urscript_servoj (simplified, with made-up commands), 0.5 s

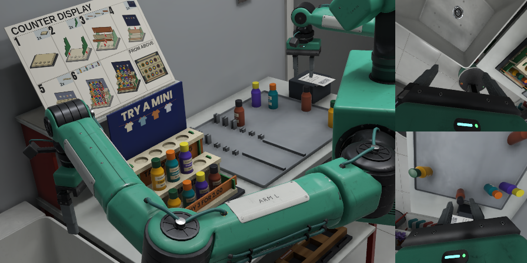R joints 101 106 -95 101 88 -96 -95, 345 -694 155, 0 0 -100, 100 -1 0, 41. L joints 98 53 -83 92 -85 103 -140, 617 342 260, 0 0 -100, 0 -100 0, 110. Torso joints 636. Base. Camera 35 1181 939, 32 -83 -46, -94 -32 -8
right: servoj([1.7609, 1.8563, -1.6563, 1.7647, 1.5349, -1.6778, -1.6523])
right: rq_move(161)
left: servoj([1.7097, 0.9251, -1.4514, 1.6010, -1.4794, 1.7978, -2.4503])
left: rq_move(0)
set_torso([0.636])
set_base([0.000, 0.000, 0.0000])

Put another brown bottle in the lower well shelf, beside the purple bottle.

right: servoj([1.7192, 1.8687, -1.7103, 1.7257, 1.5203, -1.5794, -1.7698])
set_base([0.000, 0.000, -0.0002])
